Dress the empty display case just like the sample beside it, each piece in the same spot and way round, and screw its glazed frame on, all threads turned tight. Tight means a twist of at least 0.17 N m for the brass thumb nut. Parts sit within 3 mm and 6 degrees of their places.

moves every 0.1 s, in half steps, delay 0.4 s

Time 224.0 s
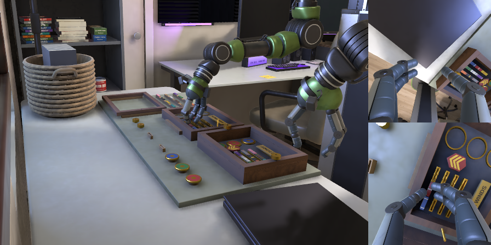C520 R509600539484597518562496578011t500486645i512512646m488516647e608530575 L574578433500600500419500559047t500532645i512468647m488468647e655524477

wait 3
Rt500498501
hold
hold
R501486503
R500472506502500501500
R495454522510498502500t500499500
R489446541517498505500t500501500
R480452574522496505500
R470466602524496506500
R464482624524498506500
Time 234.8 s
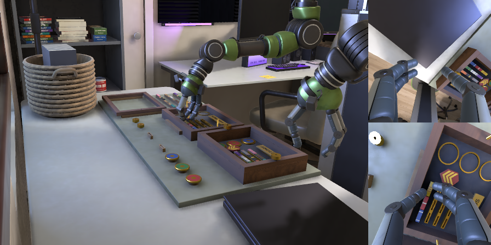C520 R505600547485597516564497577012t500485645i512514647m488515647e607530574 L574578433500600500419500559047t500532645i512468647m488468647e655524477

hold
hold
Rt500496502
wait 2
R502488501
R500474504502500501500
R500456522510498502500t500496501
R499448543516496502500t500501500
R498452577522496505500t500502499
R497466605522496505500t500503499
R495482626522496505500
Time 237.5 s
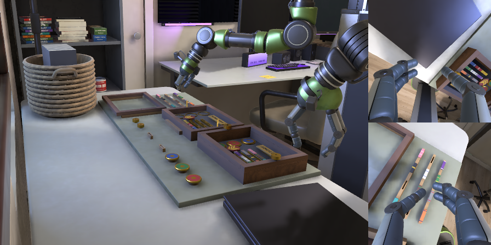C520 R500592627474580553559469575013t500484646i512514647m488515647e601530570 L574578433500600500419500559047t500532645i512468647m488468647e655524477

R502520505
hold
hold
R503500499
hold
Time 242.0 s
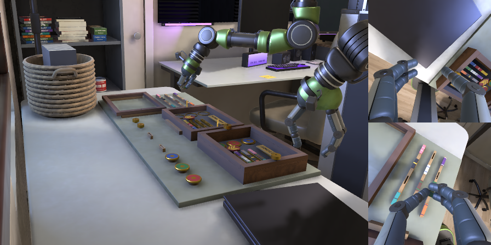C520 R503590616476583551559471575000t500491645i512506646m488511647e605530569 L574578433500600500419500559047t500532645i512468647m488468647e655524477

R528498360486502496500
R526500359486502496500
R528500360486502496500
R525500361486502496500
R525498361486502496500
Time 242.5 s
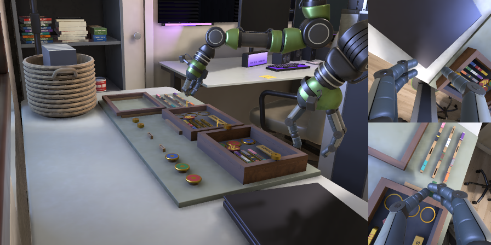C520 R508589586479587544559476577000t500491645i512505645m488511647e616529570 L574578433500600500419500559047t500532645i512468647m488468647e655524477

R525500361486502496500
R526506366484502496500
R524516376484502496500
R518530399484502498500
R515540428484502496500
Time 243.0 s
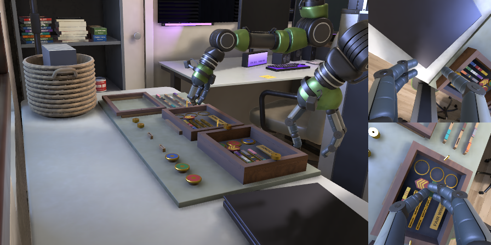C520 R514589553482592536560482578000t500491645i512505645m488511647e615529578 L574578433500600500419500559047t500532645i512468647m488468647e655524477

R511540459
R506532481492500499500t500503499m500494497
R502520494i500501500
hold
hold
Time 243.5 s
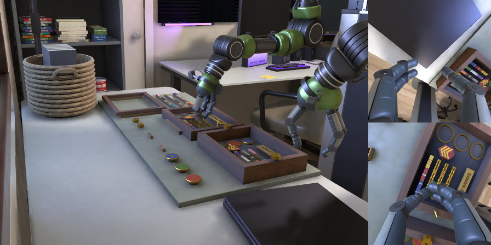C520 R517595534485595527561487578000t500491645i512505645m488511647e610530578 L574578433500600500419500559047t500532645i512468647m488468647e655524477

R502500501
hold
hold
hold
hold
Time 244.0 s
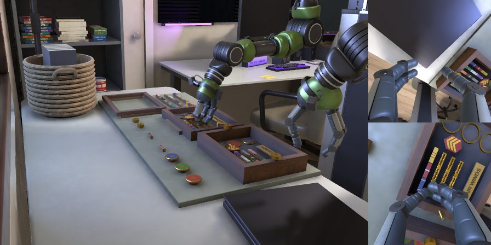C520 R518599532485596525561489579000t500491646i512505645m488511647e609530578 L574578433500600500419500559047t500532645i512468647m488468647e655524477

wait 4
R500502500502498501500
R500508500
R500510500
R500510500
hold
hold
R502500501
hold
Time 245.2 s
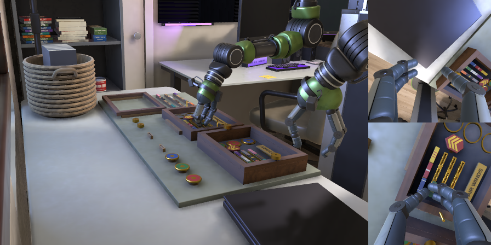C520 R517600532485596525560489579000t500491646i512505645m488511647e609530578 L574578433500600500419500559047t500532645i512468647m488468647e655524477

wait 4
Rt500501499m500497499
R503498503t500501500m500499500
Rt500499500i500502500m500502500
R504496502t500497500i500503500m500503500
Rt500496500i500505500m500504500
Rt500494500i500506501m500504500
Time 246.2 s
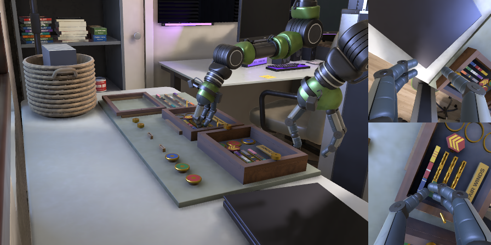C520 R517601532485595525560489579001t500491646i512505645m488511647e608530578 L574578433500600500419500559047t500532645i512468647m488468647e655524477

Rt500496500i500505501m500501500
Ri500504501
Ri500503501
hold
hold
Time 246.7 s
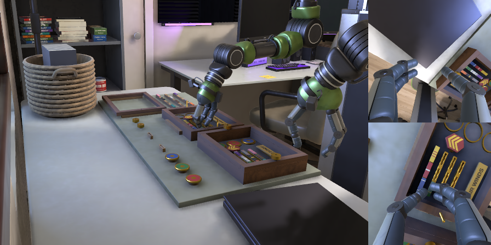C520 R518600532485595525560489579009t500487646i512510645m488515647e609530578 L574578433500600500419500559047t500532645i512468647m488468647e655524477

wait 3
R501486503
R501472507502498501500
R497454523507498503500
R491444542513498505500
R480450574517498505500
R471464605517498505500
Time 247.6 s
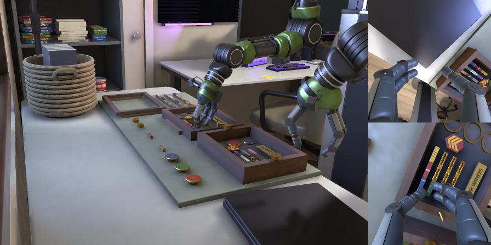C520 R518598532485595526560488579013t500484646i512514647m488515647e609530578 L574578433500600500419500559047t500532645i512468647m488468647e655524477

R467480625516498504500
R464490634516498504500
R465496637514500504500
R465498637514500504500
R465500637514498504500
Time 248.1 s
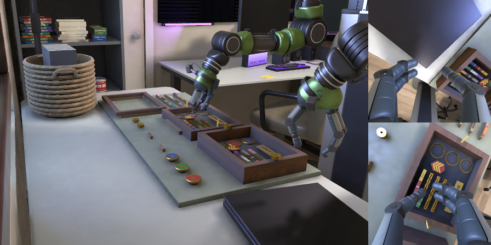C520 R513590548481592535559482579013t500484646i512514647m488515647e613529578 L574578433500600500419500559047t500532645i512468647m488468647e655524477

R463500636514498504500
R463500636513498505500
R465498637513498505500
R465498637514498504500
R465498637514500504500
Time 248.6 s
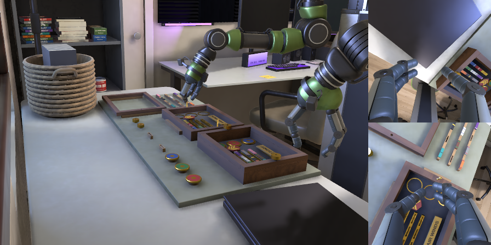C520 R505590577479588543558476578013t500484646i512514647m488515647e613529572 L574578433500600500419500559047t500532645i512468647m488468647e655524477

R465500637514500504500
R465502635514500504500
R467514627514498504500
R471530611516498504500
R480546585516498504500
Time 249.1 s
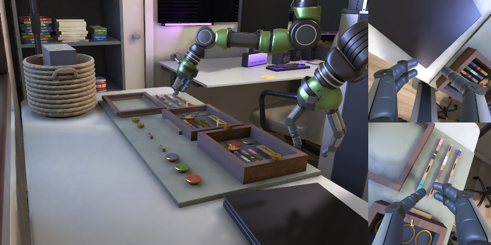C520 R498589603476583549558472576013t500484646i512514647m488515647e606530570 L574578433500600500419500559047t500532645i512468647m488468647e655524477

R487552557514498504500
R495546533
R498534514
R502520505
hold
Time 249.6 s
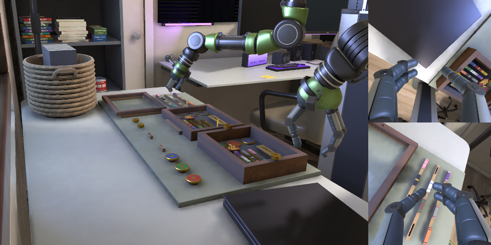C520 R491595627473577557558466574013t500484646i512514647m488515647e595530573 L573578433500600500419500559047t500532645i512468647m488468647e655524477

hold
hold
hold
hold
hold
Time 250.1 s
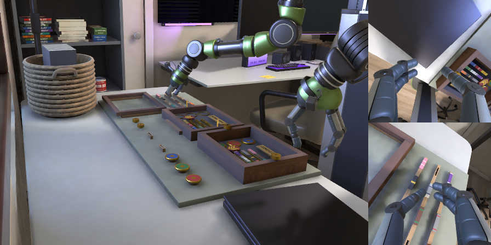C520 R490601630472576559558464573013t500484646i512514647m488515647e592530575 L573578433500600500419500559047t500532645i512468647m488468647e655524477

R501510498499500502500
R501520498
R501524498
R502520501
R503514499
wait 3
